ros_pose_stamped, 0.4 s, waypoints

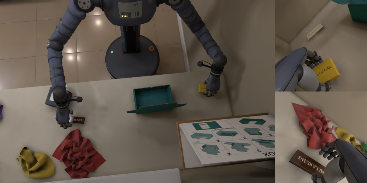R 625 -414 53, 4 -1 -100, 98 -18 4, 53, tips 15 13 124, 21 81 125, 4 81 125, -12 81 122, -27 83 109. L 516 425 47, 3 -1 -100, -98 21 -4, 51, tips 15 -12 124, 21 -78 126, 4 -78 125, -13 -78 121, -27 -74 109. Base. Camera 801 -30 1279, -24 2 -97, 10 100 0
right_pose: {position: {x: 0.6252, y: -0.4137, z: 0.0526}, orientation: {x: 0.768, y: 0.640, z: 0.013, w: 0.015}}
right_gripper: {position: 0.0531}
right_thumb: {thumb_x: 0.0151, thumb_y: 0.0127, thumb_z: 0.1242}
right_index: {index_x: 0.0211, index_y: 0.0806, index_z: 0.1251}
right_middle: {middle_x: 0.0040, middle_y: 0.0810, middle_z: 0.1251}
right_ring: {ring_x: -0.0123, ring_y: 0.0812, ring_z: 0.1216}
right_little: {little_x: -0.0272, little_y: 0.0830, little_z: 0.1094}
left_pose: {position: {x: 0.5161, y: 0.4253, z: 0.0473}, orientation: {x: -0.629, y: 0.777, z: -0.015, w: 0.010}}
left_gripper: {position: 0.0508}
left_thumb: {thumb_x: 0.0153, thumb_y: -0.0123, thumb_z: 0.1245}
left_index: {index_x: 0.0208, index_y: -0.0779, index_z: 0.1255}
left_middle: {middle_x: 0.0037, middle_y: -0.0783, middle_z: 0.1254}
left_ring: {ring_x: -0.0126, ring_y: -0.0783, ring_z: 0.1214}
left_little: {little_x: -0.0271, little_y: -0.0744, little_z: 0.1094}
base: {forward: 0.0000, left: 0.0000, turn_left: 0.000}

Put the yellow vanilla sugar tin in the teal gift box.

right_pose: {position: {x: 0.6252, y: -0.4139, z: 0.0525}, orientation: {x: 0.768, y: 0.640, z: 0.014, w: 0.015}}
right_thumb: {thumb_x: 0.0151, thumb_y: 0.0131, thumb_z: 0.1242}
right_index: {index_x: 0.0211, index_y: 0.0807, index_z: 0.1251}
right_middle: {middle_x: 0.0041, middle_y: 0.0811, middle_z: 0.1250}
right_ring: {ring_x: -0.0123, ring_y: 0.0809, ring_z: 0.1216}
right_little: {little_x: -0.0271, little_y: 0.0830, little_z: 0.1094}
left_pose: {position: {x: 0.5219, y: 0.3112, z: 0.0871}, orientation: {x: -0.439, y: 0.899, z: -0.014, w: 0.005}}
left_gripper: {position: 0.0363}
left_thumb: {thumb_x: 0.0153, thumb_y: -0.0243, thumb_z: 0.1234}
left_index: {index_x: 0.0207, index_y: -0.0714, index_z: 0.1249}
left_middle: {middle_x: 0.0038, middle_y: -0.0750, middle_z: 0.1250}
left_ring: {ring_x: -0.0125, ring_y: -0.0763, ring_z: 0.1211}
left_little: {little_x: -0.0271, little_y: -0.0742, little_z: 0.1094}
